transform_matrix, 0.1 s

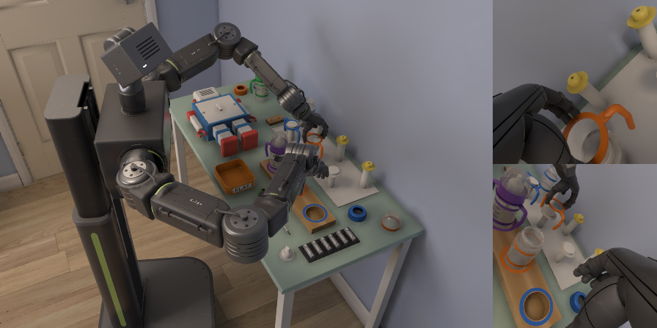R 520 -85 202, 0 0 -100, 65 76 0, 80, tips 13 -7 104, 18 85 105, 3 85 105, -11 86 102, -24 84 88. L 609 218 120, 0 0 -100, -97 -26 0, 56, tips 13 -6 105, 20 -74 105, 5 -74 105, -8 -36 48, -18 -35 43. Base. Camera 241 -1026 1147, 8 74 -67, 99 -10 0
right matrix: -0.763 0.646 0.002 0.520 0.646 0.763 0.001 -0.085 -0.001 0.002 -1.000 0.202; gripper: 0.080; thumb: 0.013 -0.007 0.104; index: 0.018 0.085 0.105; middle: 0.003 0.085 0.105; ring: -0.011 0.086 0.102; little: -0.024 0.084 0.088
left matrix: 0.261 -0.965 0.002 0.609 -0.965 -0.261 0.003 0.218 -0.002 -0.003 -1.000 0.120; gripper: 0.056; thumb: 0.013 -0.006 0.105; index: 0.020 -0.074 0.105; middle: 0.005 -0.074 0.105; ring: -0.008 -0.036 0.048; little: -0.018 -0.035 0.043
base: 0.000 0.000 0.000

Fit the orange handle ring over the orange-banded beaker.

right matrix: -0.763 0.646 0.002 0.520 0.646 0.763 0.002 -0.085 -0.001 0.003 -1.000 0.202; index: 0.018 0.085 0.106; little: -0.023 0.085 0.088
left matrix: 0.278 -0.961 0.001 0.612 -0.961 -0.278 0.002 0.192 -0.002 -0.002 -1.000 0.181; gripper: 0.041; thumb: 0.013 -0.014 0.104; index: 0.019 -0.069 0.106; middle: 0.005 -0.070 0.105; ring: -0.008 -0.035 0.048
